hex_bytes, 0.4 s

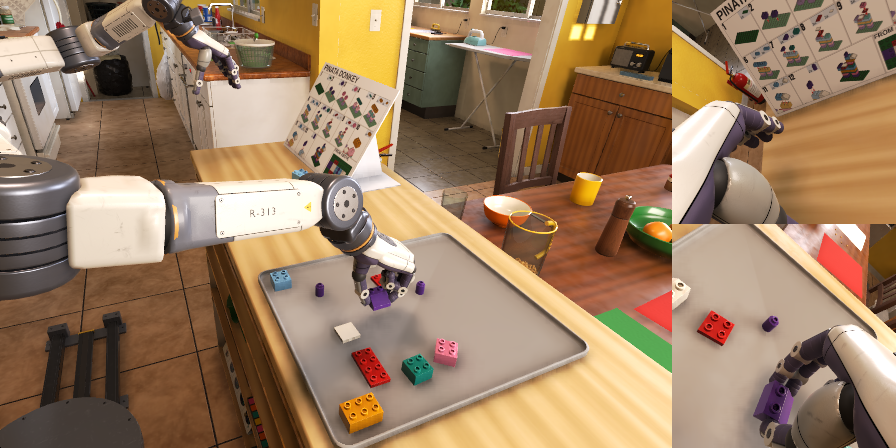R 88 438 539, 0 100 0, 91 0 41, 27, tips 15 24 124, 24 66 125, 6 66 125, -10 41 58, -21 40 53. L -291 247 1106, 0 100 0, -69 0 -72, 96, tips 15 12 123, 21 -106 124, 4 -106 125, -13 -107 122, -28 -104 102. Camera 495, 2 50 87, 100 -4 0

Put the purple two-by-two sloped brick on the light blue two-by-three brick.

BE38905A77F8801728DFA8008008008008008008008008007F58127E87FC80B7EA800800800800800800000800800800800800800800800800800800800800800800
